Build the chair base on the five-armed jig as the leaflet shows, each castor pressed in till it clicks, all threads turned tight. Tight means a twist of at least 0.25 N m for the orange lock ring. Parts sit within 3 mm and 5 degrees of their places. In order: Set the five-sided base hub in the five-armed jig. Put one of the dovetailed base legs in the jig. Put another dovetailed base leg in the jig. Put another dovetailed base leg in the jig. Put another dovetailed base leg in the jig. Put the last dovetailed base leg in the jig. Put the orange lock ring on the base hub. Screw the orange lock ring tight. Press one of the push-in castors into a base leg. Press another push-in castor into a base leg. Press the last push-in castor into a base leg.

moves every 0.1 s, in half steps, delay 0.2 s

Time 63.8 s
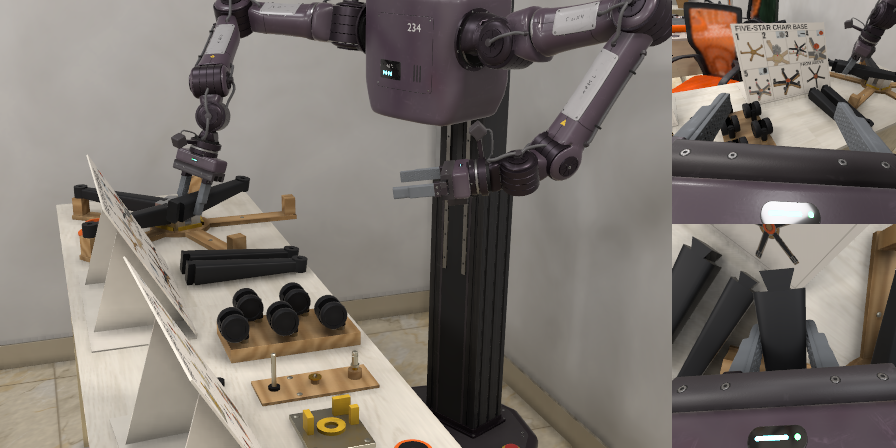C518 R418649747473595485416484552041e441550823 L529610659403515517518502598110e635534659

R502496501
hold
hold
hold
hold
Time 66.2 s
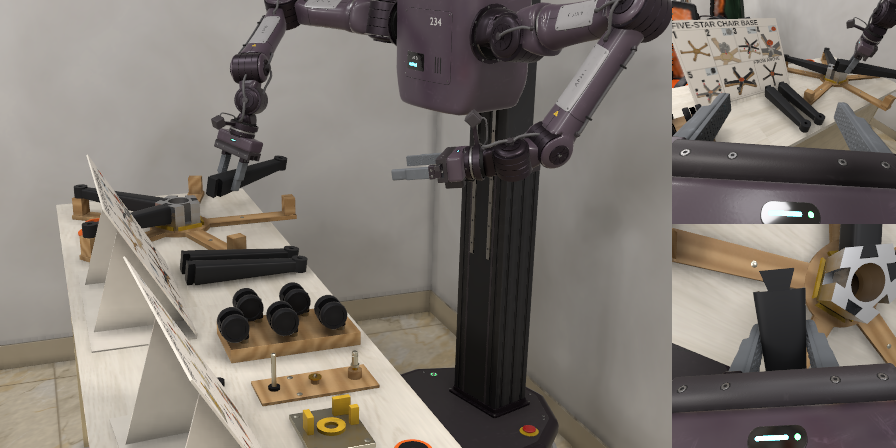C518 R435650795471595490422483560041e469550868 L532611691406515530531502595110e639534678

hold
hold
hold
hold
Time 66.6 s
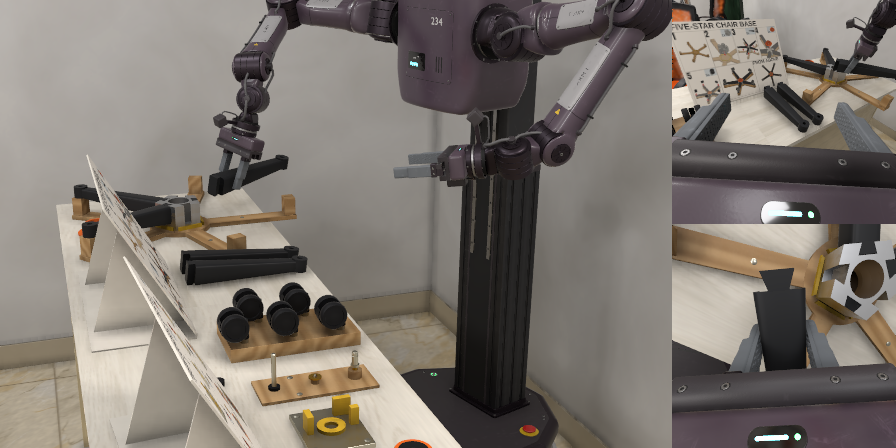C518 R436649797471595490422483561041e470550869 L533610693406515530531502595110e639534678

R488496518503492500500
R467494537507482501500
R445492555510472500500
R430492570511466499500
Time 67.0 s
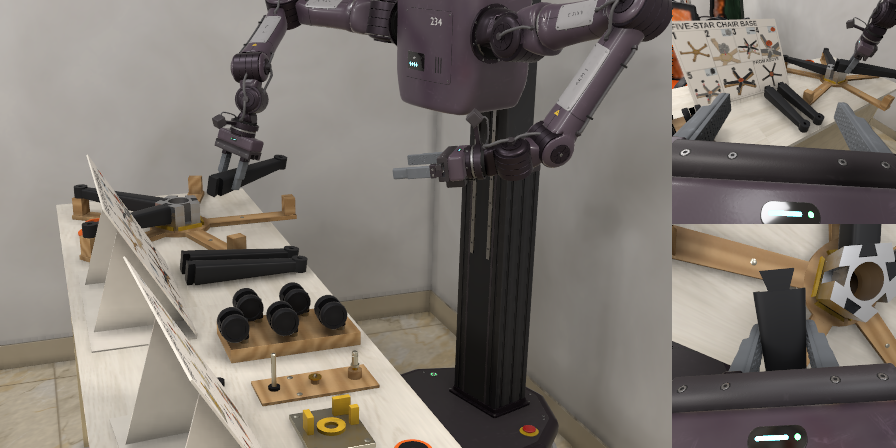C518 R434649798471595490421482558041e470550870 L533610692406515530531502595110e639534678

R423492579511460493500
R422492583508458491500
R427492580501458483500
R438496570496458476500
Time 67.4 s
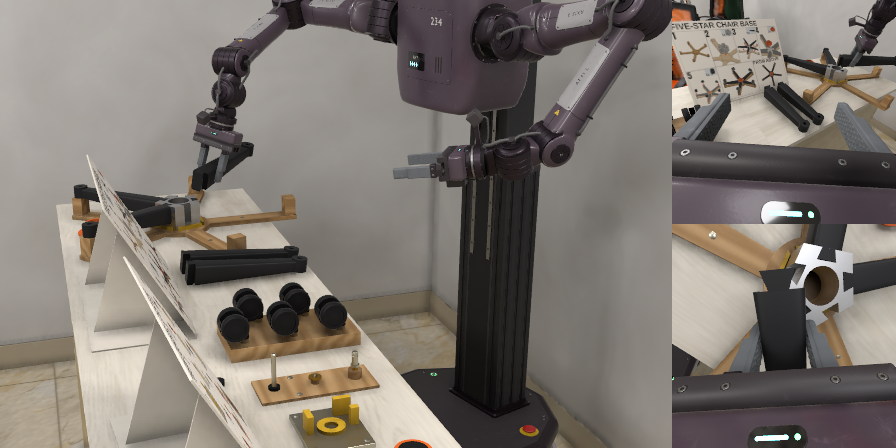C518 R419648812476596490408480535041e474550876 L533610692406515530531502595110e639534678

R454512553492466478500
R470530537493478484500
R485534521496488492500
R496528507
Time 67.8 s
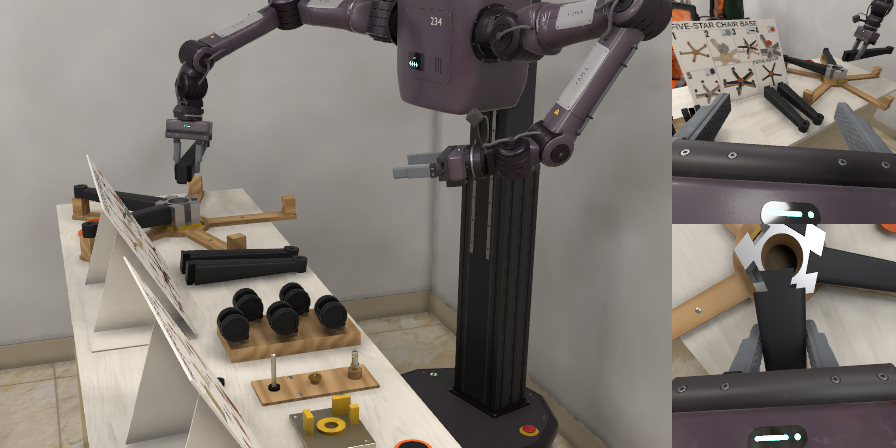C518 R405649827495598482400496506041e471550871 L533610693406515530531502595110e639534678

R503514503
hold
R503496500500500500500
hold
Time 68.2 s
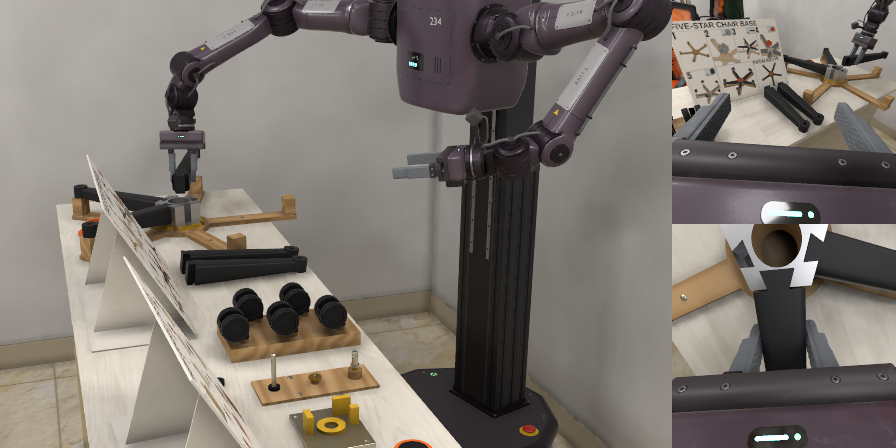C518 R403656830500598480400500500041e468553866 L533610693406515530531502595110e639534678

hold
hold
hold
hold
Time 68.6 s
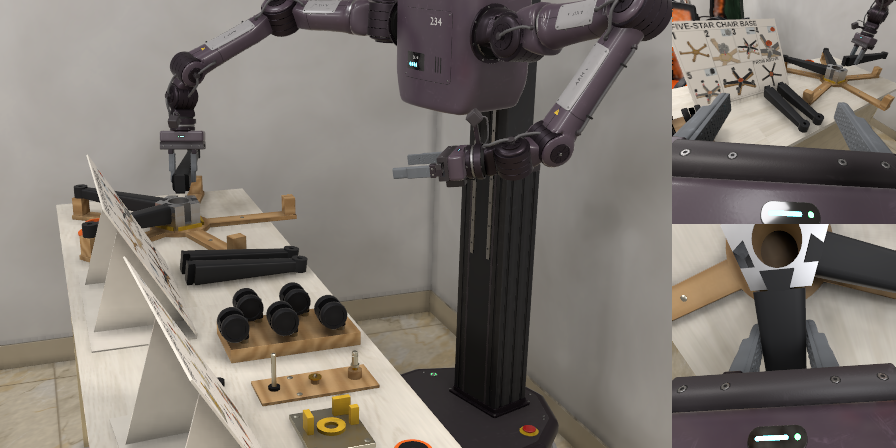C518 R403656830500598479400500500041e468553866 L533610692406515530531502595110e639534678

R504494501
hold
R503496500
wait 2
R502498501502498501500
R502502501503498500500
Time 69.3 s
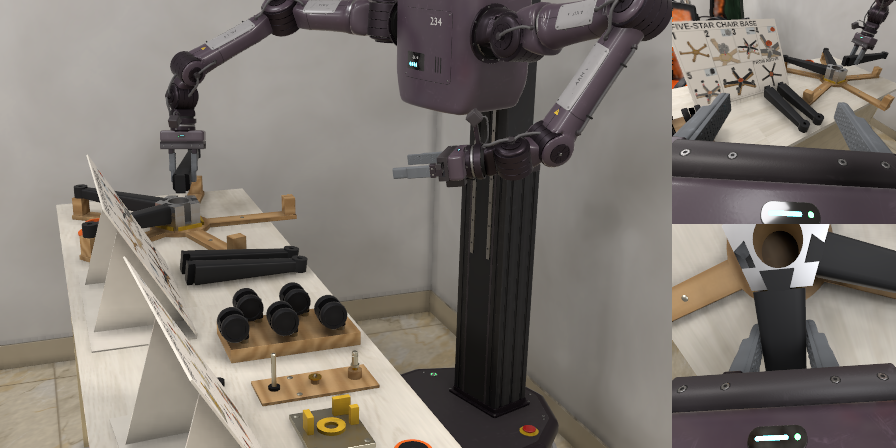C518 R403656830500598479400500500041e468553866 L533610693406515530531502595110e639534678

R502504501503498500500
R502506501
R502506501
R503506500
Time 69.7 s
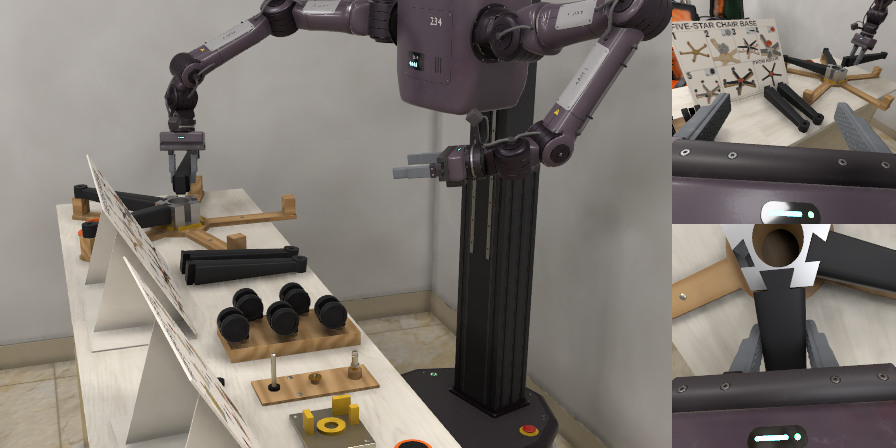C518 R403657830500598480400500499041e467553865 L533610693406515530531502595110e639534678

R503506500
R503508500
R502506501
R502506501
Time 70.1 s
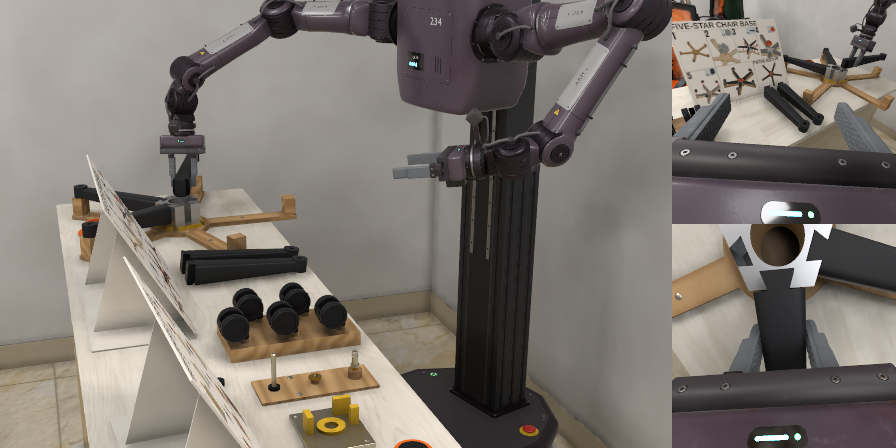C518 R403659830500598480400500499041e467554864 L533610693406515530531502595110e639534678

R503508500
R503508500
R503506500
R503506500
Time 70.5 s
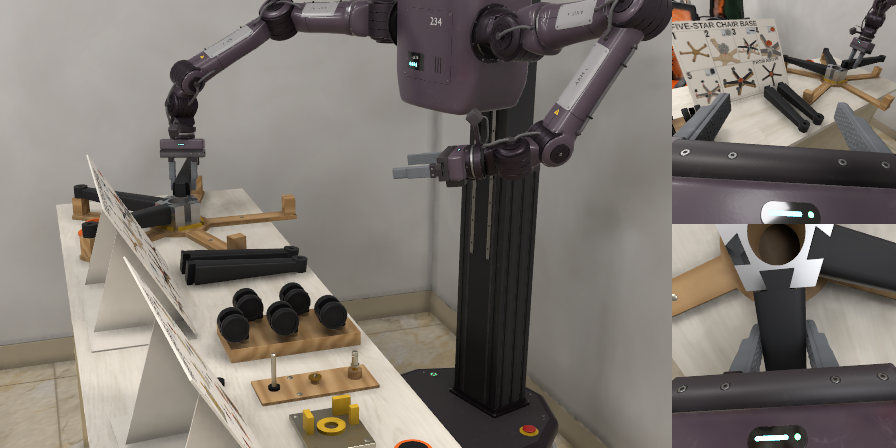C518 R403661830500598480400500499041e466555863 L533610693406515530531502595110e639534678

R502506501
R503506500
R503506500
R503506500
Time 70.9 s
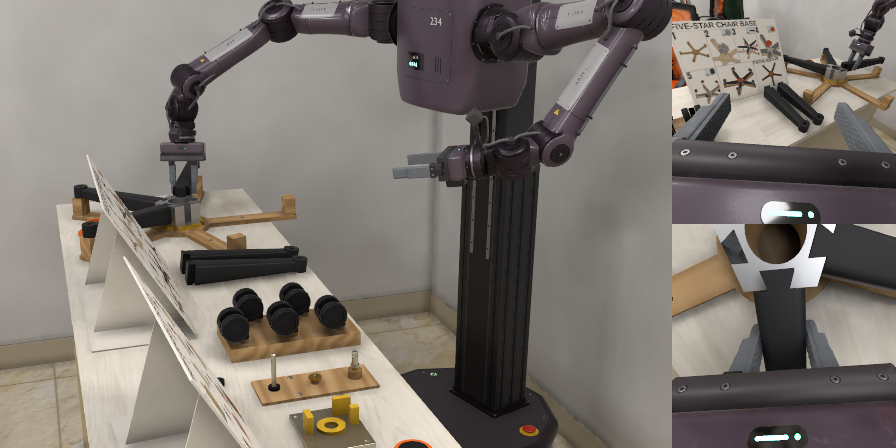C518 R403664830500598480400500499041e466556862 L533610693406515530531502595110e639534678

R503506500
R503508500
R503508500
R503506500
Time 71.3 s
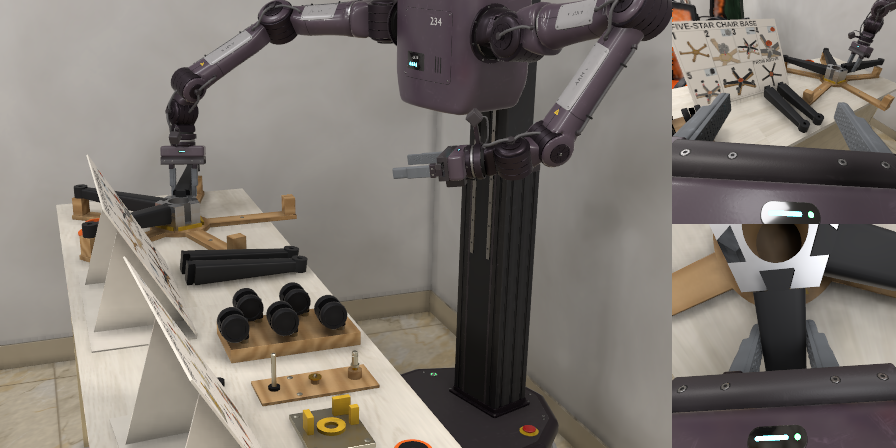C518 R403666830500598480400500499041e466557862 L533610693406515530531502595110e639534678

R503506500
R503506500
R503506500
R503506500
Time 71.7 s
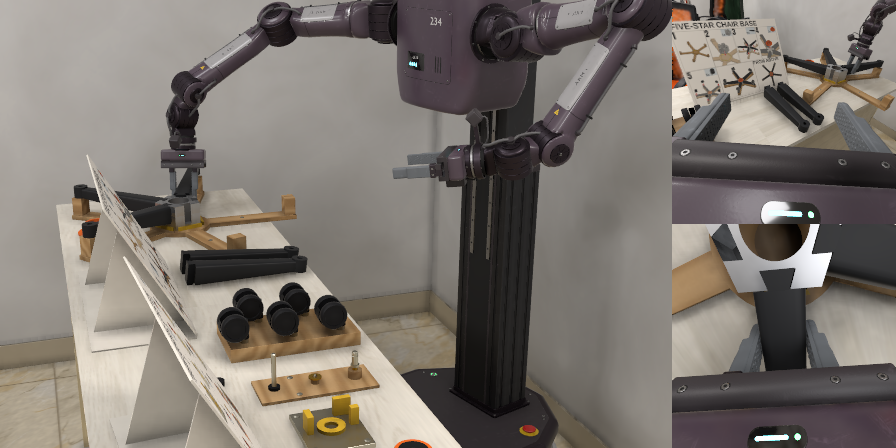C518 R403668830500598480400500499041e466559861 L533610693406515530531502595110e639534678

R503504500
hold
hold
R503496500500500500500
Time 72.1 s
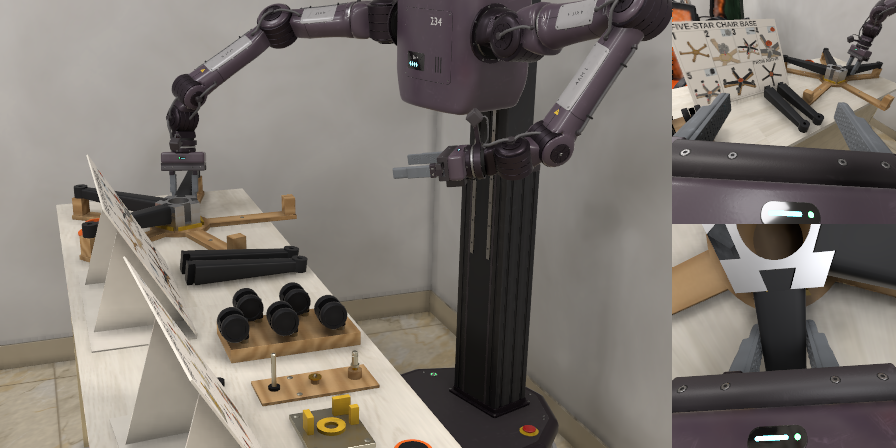C518 R403670830500598479400500499041e465560860 L533610693406515530531502595110e639534678

hold
hold
hold
R501498498500500500517
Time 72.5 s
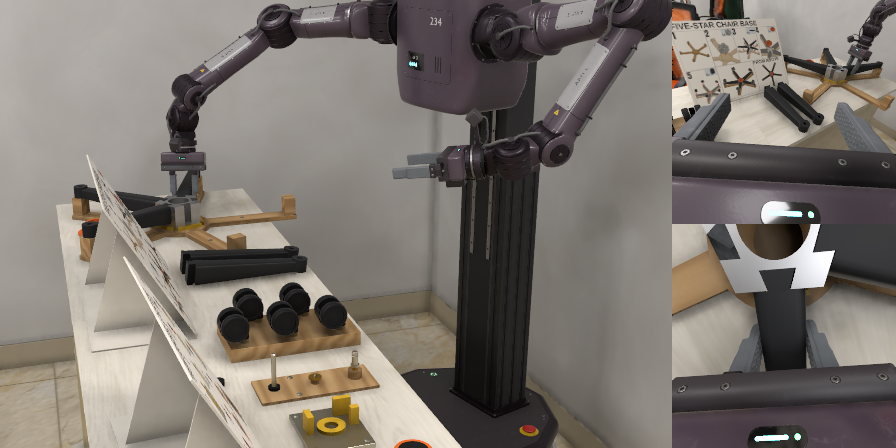C518 R403670830500598479400500499041e466559860 L533610693406515530531502595110e639534678

hold
hold
hold
hold
hold
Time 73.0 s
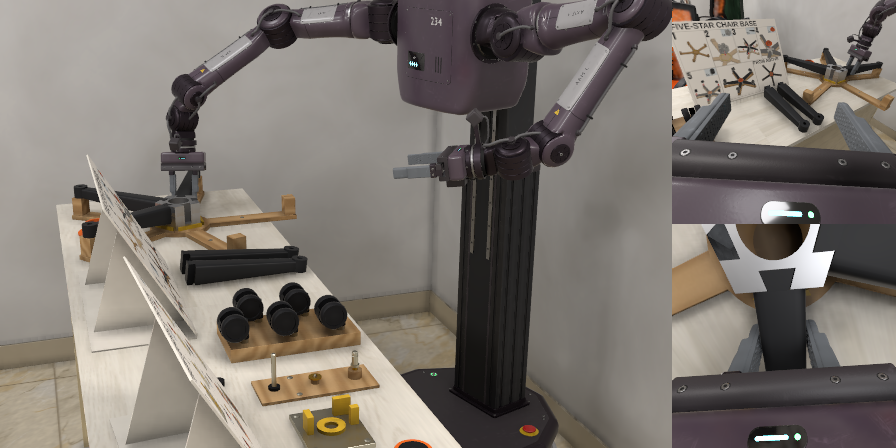C518 R403670830500598479400500499049e465560860 L533610693406515530531502595110e639534678

hold
R503486503502500501500
R503468503
R503448500
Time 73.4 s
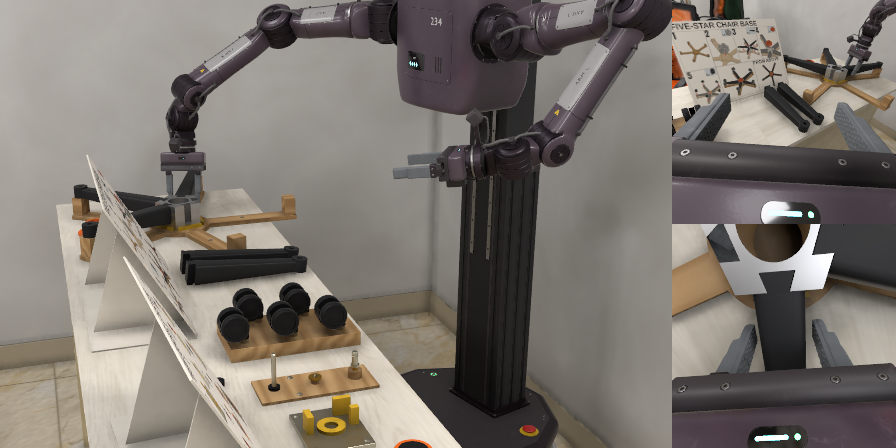C518 R403669830500598480400500499058e465560860 L533610692406515530531502595110e639534678

R504434495502502501500
R507438475503510505500
R514450452506520512500
R521470424506532521500
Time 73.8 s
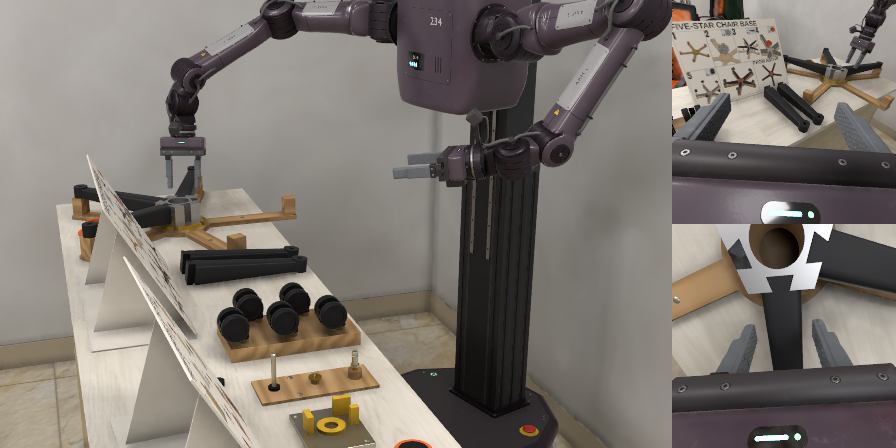C518 R403658829498598481400498501058e467554864 L533610693406515530531502595110e639534678

R523486402505540525497
R528494393502542523500
R534496391496540517500
R539496392490540510500e476502447
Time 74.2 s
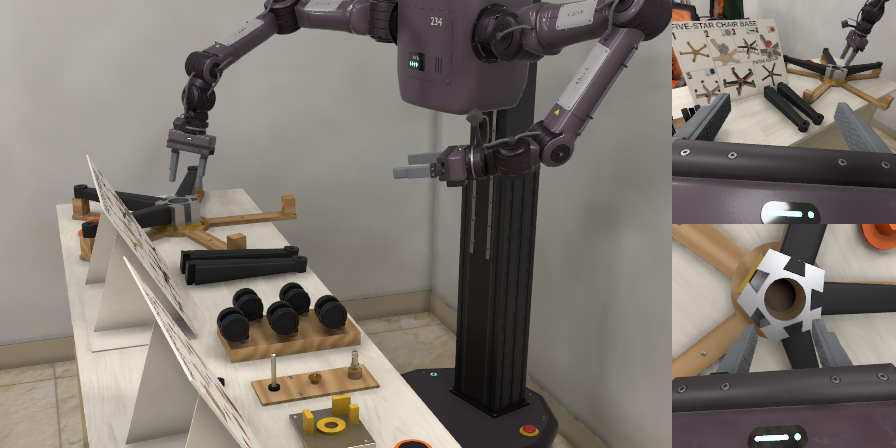C518 R407652810479597488405483526058e469552868 L533610693406515530531502595110e639534678

R540496394485540503500
R542494392484538497500
R547498394482536493500
R547498394482536493500
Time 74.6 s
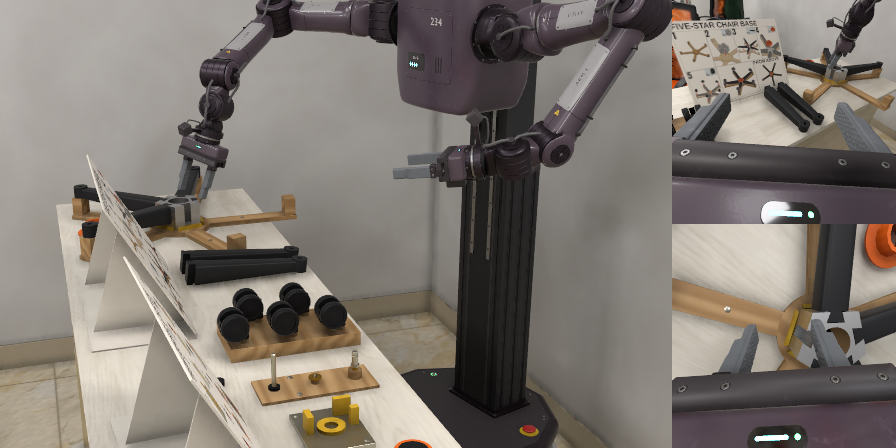C518 R415652786470595488418481555055e464553858 L533610692406515530531502595110e639534678

R547496394485538493500
R549496395487538494500e488510413
R551496397487540497500
R550496401490540500500
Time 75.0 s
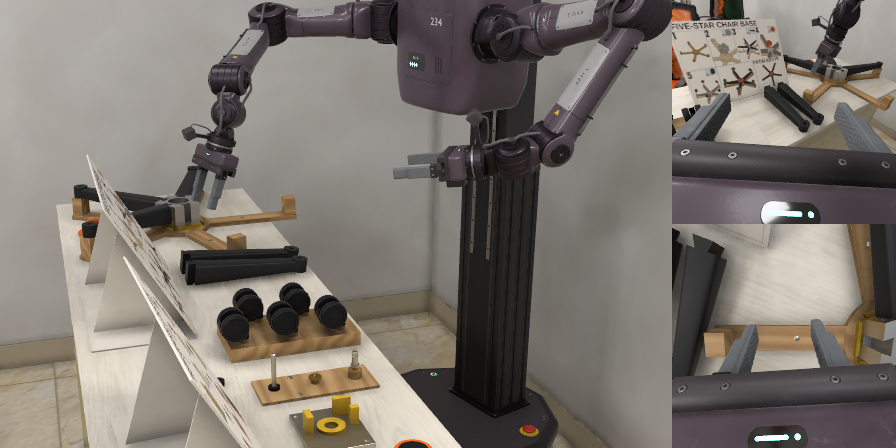C518 R426651762471595485437493577055e460557842 L533610692406515530531502595110e639534678

R549498408492538501500
R534514427494530501500
R515534447496520502500
R500540472497510500500
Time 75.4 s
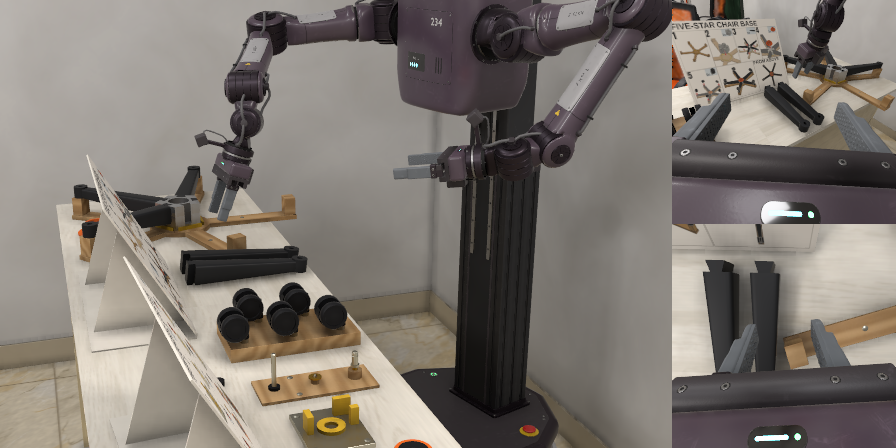C518 R436651740468594487461499592055e460560821 L533610692406515530531502595110e639534678

R492532491
R492516501499500502500
R499506502499500502500
hold
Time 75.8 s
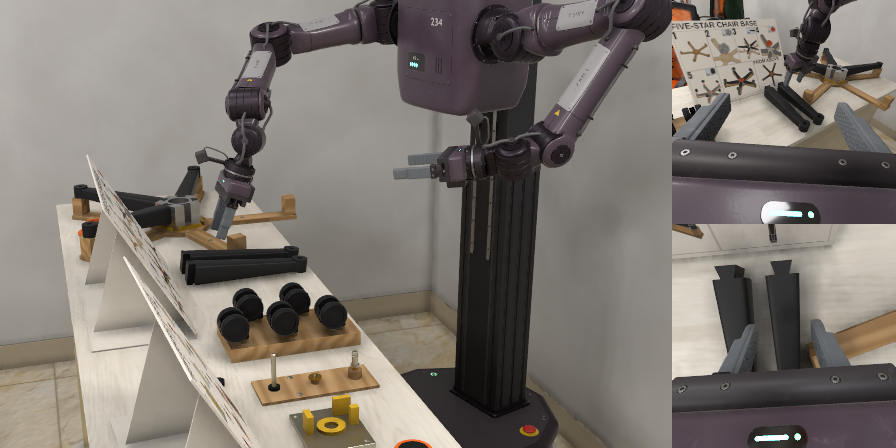C518 R436659734466594489468500595055e463565811 L533610692406515530531502595110e639534678

hold
hold
hold
R499498504
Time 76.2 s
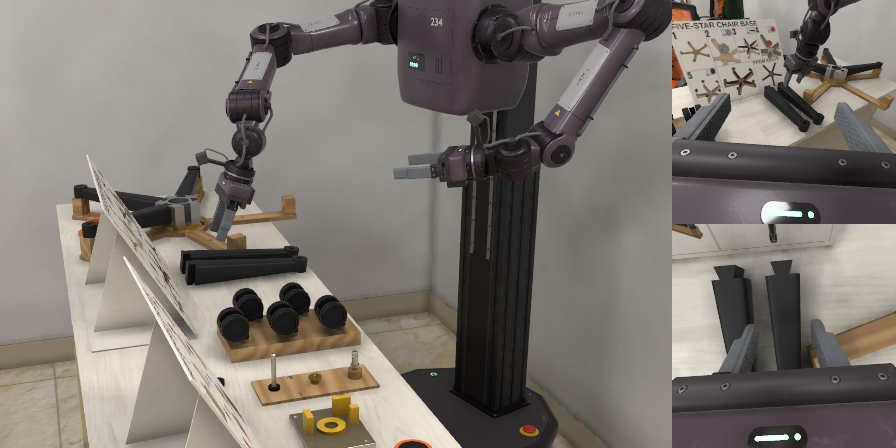C518 R436660734466593489468500595055e463566811 L533610692406515530531502595110e639534678

R498498506
hold
hold
hold
R497514500
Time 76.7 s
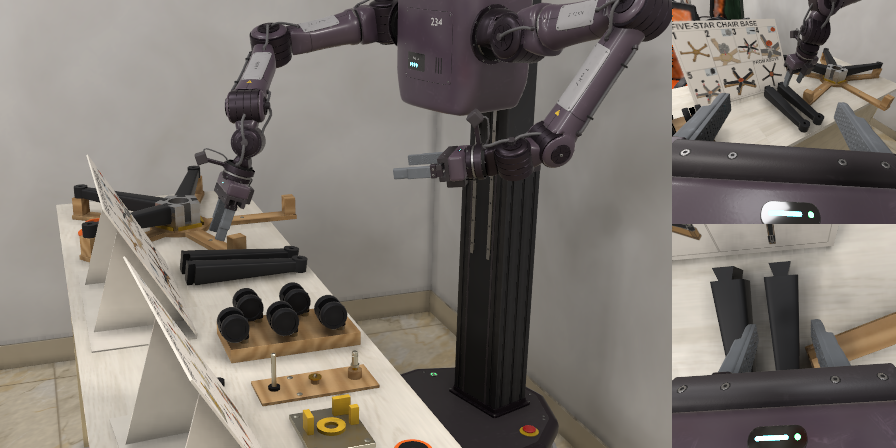C518 R435660734466593489468500595055e463566811 L533610692406515530531502595110e639534678

R490530500
R486540499
R484542497
R487542497500502500500
R487540497
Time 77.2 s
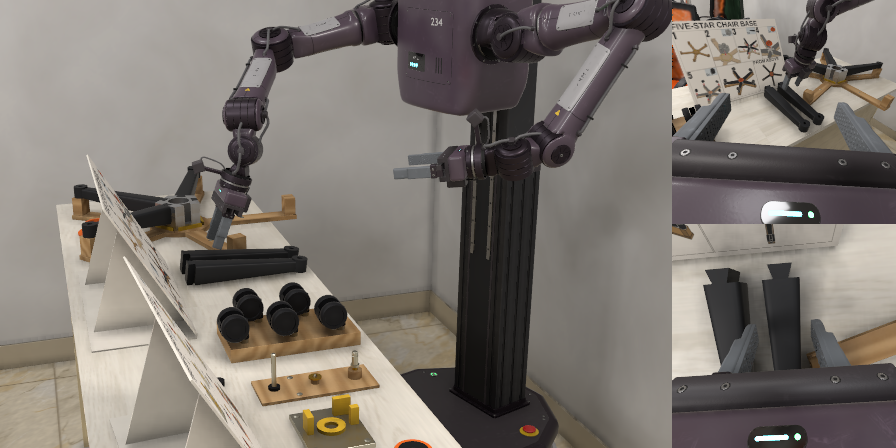C518 R433666734466593489468500595055e465569809 L533610692406515530531502595110e639534678

R488536498
R490530500
R494514501
hold
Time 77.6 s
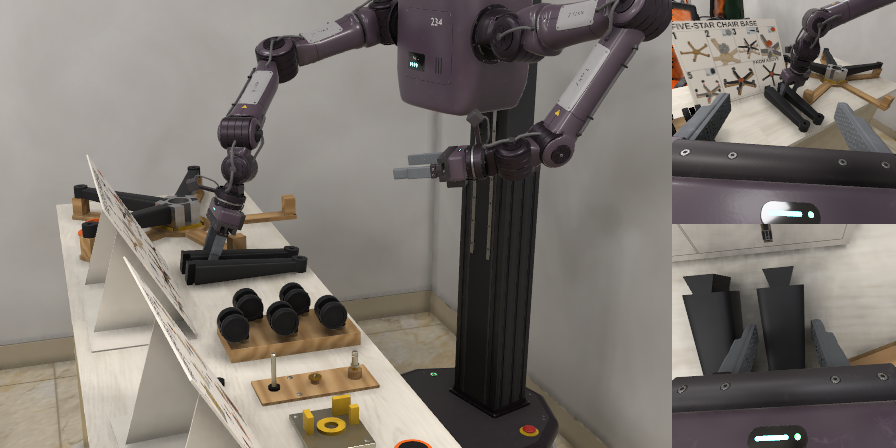C518 R430675733466594489469500595055e468574805 L533610692406515530531502595110e639534678

R500498503
R500498503500500500474
hold
hold
hold
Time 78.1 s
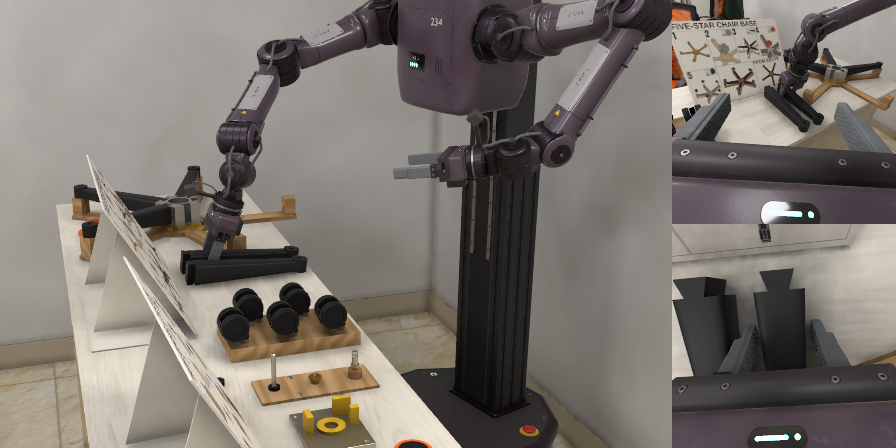C518 R429677732466593489469500595055e468575804 L533610692406515530531502595110e639534678

hold
hold
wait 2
R502480501
R500458503
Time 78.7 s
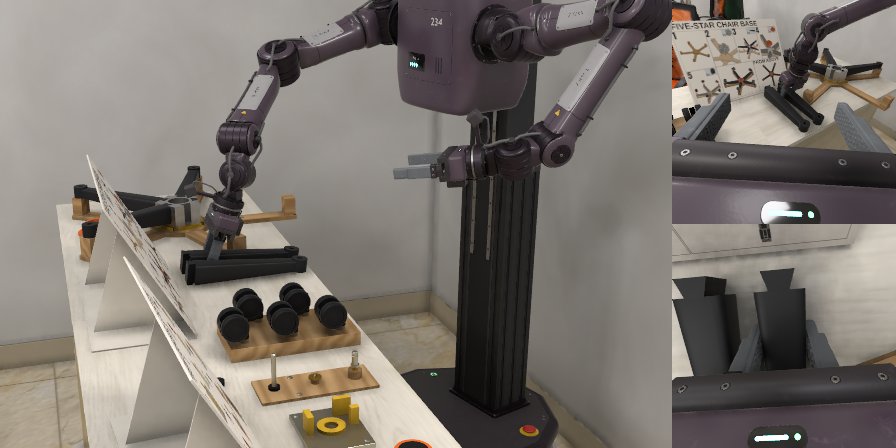C518 R429677732466594489469500595041e468575804 L533610692406515530531502595110e639534678

R499438507498502499500
R497430516494508498500
R491434534488520493500e478470549
R484446557480532486500e476474574
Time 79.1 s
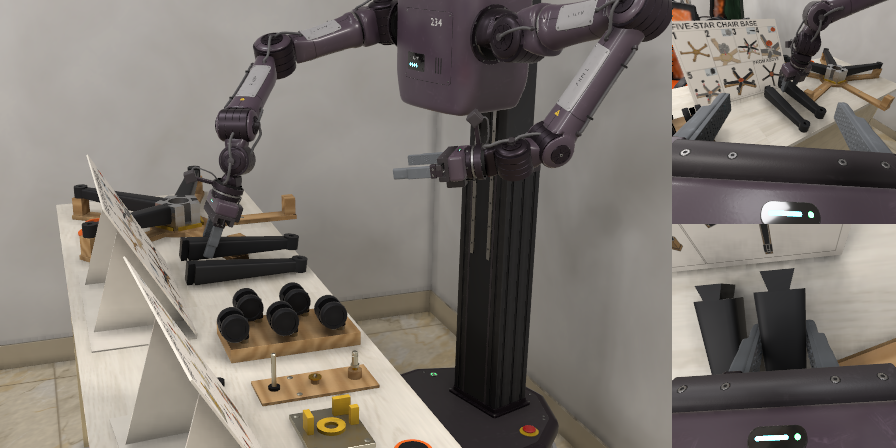C518 R429668733466593489470501595041e466571807 L533610692406514530531502595110e639534678

R477460579477546484500
R474470595478556482500
R473474602484560485500
R474474605493562487500
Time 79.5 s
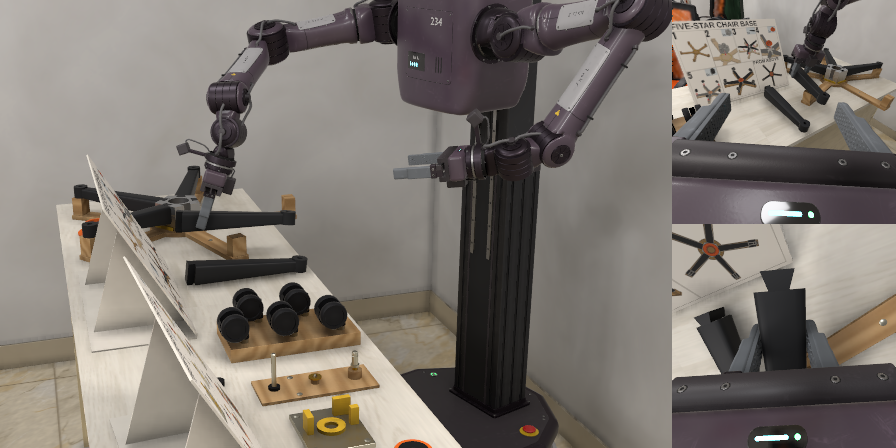C518 R425657747471594484500517599041e461566824 L533610692406515530531502595110e639534678

R475472606503564487500
R477474605509564486500
R480476600516560487500e497484497
R487482592521554486500e493472477
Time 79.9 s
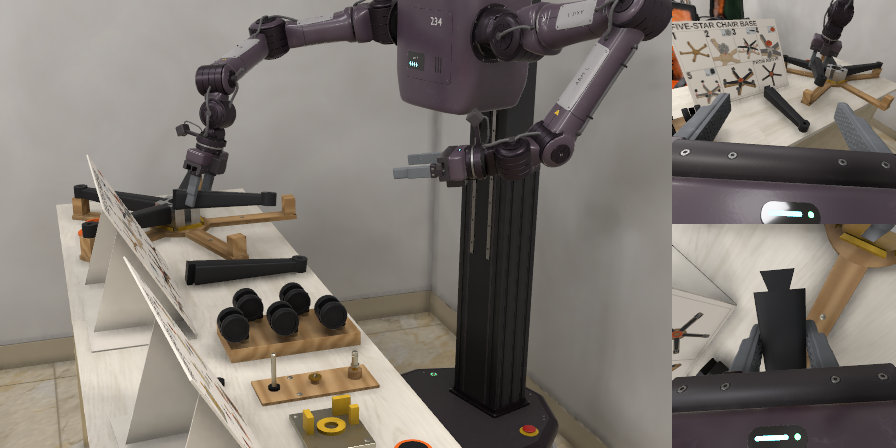C518 R419651770474596494547518586041e461565840 L533610692406515530531502595110e639534678

R492502573519544490500e492476465
R494522552515532494500e495484465
R496530530510518498500e497494469
R500526510e500502482
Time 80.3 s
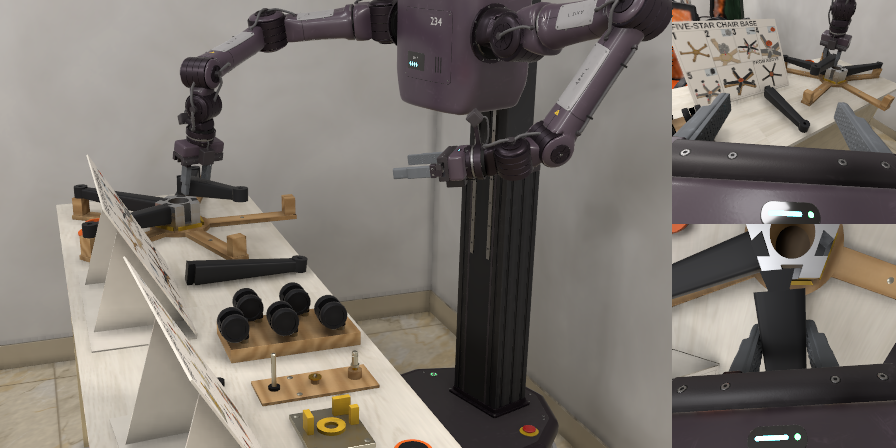C518 R416651788484598515577502563041e460560839 L533610692406515530531502595110e639534678

R503514503e499504486
R502502501
hold
R503498503498500499500
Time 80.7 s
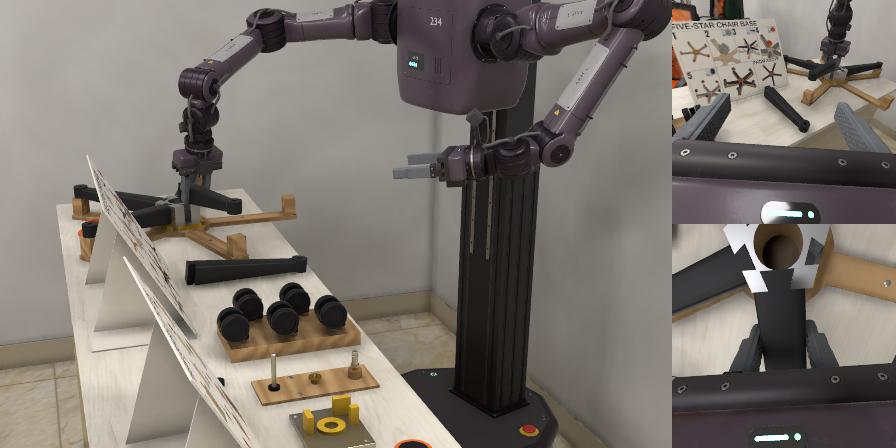C518 R416656790486597519580500559041e460559835 L533610692406515530531502595110e639534678

hold
R502500501
R502502501500500497500
R504504501
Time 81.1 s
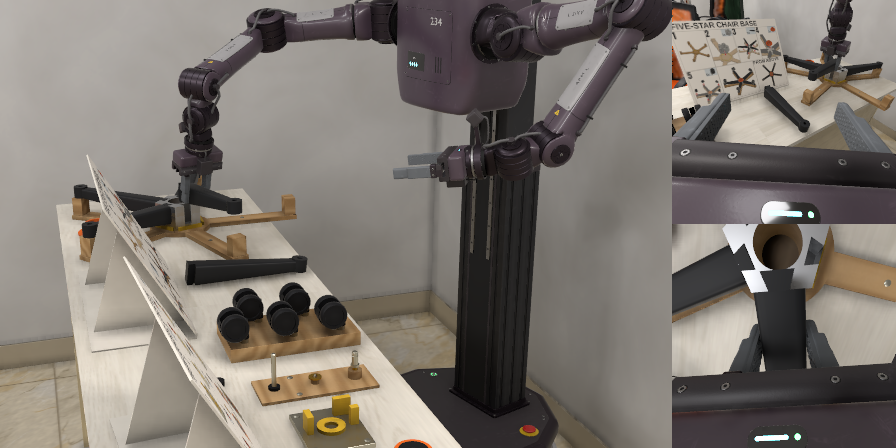C518 R416656790486597519581500559041e460560835 L533610692406515530531502595110e639534678

R504506501
R502508501
R502508501
R502506501
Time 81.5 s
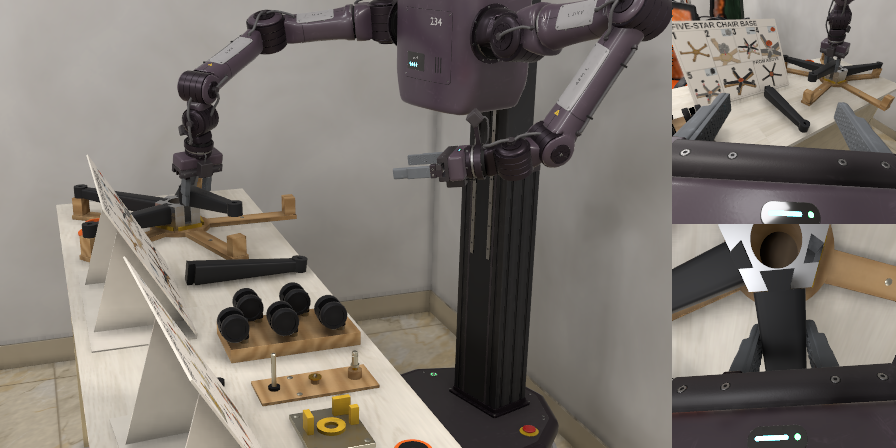C518 R416658790487597519581499559041e460560835 L533610692406515530531502595110e639534678

R502506501
R502508501
R502508501
R502508501
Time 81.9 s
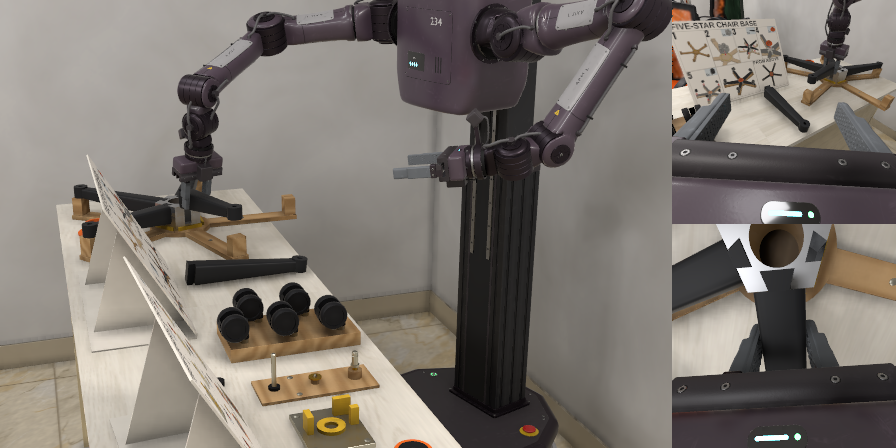C518 R416660790487597519581499559041e460561834 L533610692406515530531502595110e639534678

R502508501
R502506501
R502506501
R503508503
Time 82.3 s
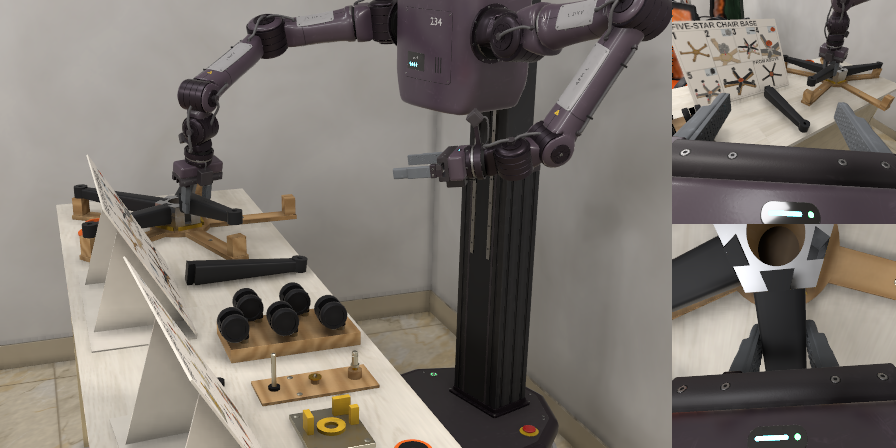C518 R416662790487597519581499559041e460563833 L533610692406515530531502595110e639534678

R503508503
R502508501
R502506501
R502506501
